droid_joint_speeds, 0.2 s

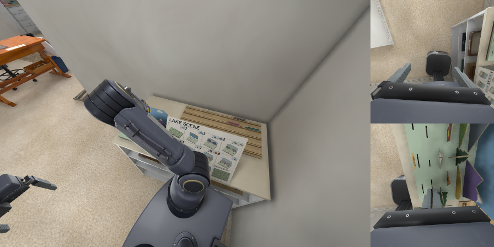R joints -26 51 -61 102 35 45 123, 453 -322 927, -1 0 -100, 21 -98 0, 2. L joints -30 16 -12 96 -16 76 23, 420 151 1153, 0 0 -100, 0 -100 0, 110. Torso joints 582. Base. Head -58 52. Camera 13 -64 1589, 33 -53 -78, -85 -53 0

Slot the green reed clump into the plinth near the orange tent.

[0.22, 0.21, 0.26, -0.01, 0.19, -0.27, -0.10, 1.00, 0.00, 0.00, 0.00, 0.00, 0.00, 0.00, 0.00, 0.00, 0.000, 0.000, 0.000, 0.00, 0.00, 0.00]
